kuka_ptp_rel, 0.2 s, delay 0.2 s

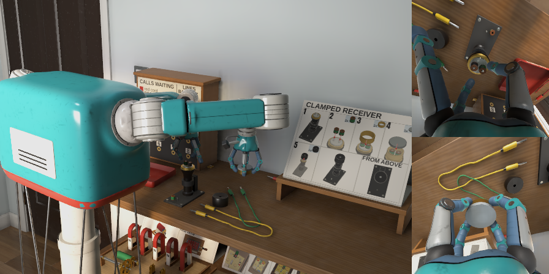R joints 77 61 -82 97 -88 76 -158, 481 -281 177, 0 1 -100, 88 47 1, 42, tips 0 -27 123, 29 0 123, 0 28 123, -27 0 123. L joints 73 6 -56 62 -116 97 -136, 487 -23 162, 0 1 -100, -95 33 1, 36, tips 0 25 123, 95 0 110, 0 -25 123, -95 0 110. Torso joints 578. Base. Camera -809 -1094 800, 76 57 -32, 61 -79 1

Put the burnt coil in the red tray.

R: GRIP(27.5)
L: PTP_REL {A1 0.34, A2 -0.93, A3 -0.24, A4 -1.37, A5 -0.10, A6 -0.53, A7 -0.20}
L: GRIP(24.0)
L: SET_thumb({thumb_x 0.0, thumb_y -2.1, thumb_z 0.0})
L: SET_index({index_x -0.7, index_y 0.0, index_z 0.6})
L: SET_middle({middle_x 0.0, middle_y 2.2, middle_z 0.9})
L: SET_ring({ring_x 0.7, ring_y 0.0, ring_z 0.6})
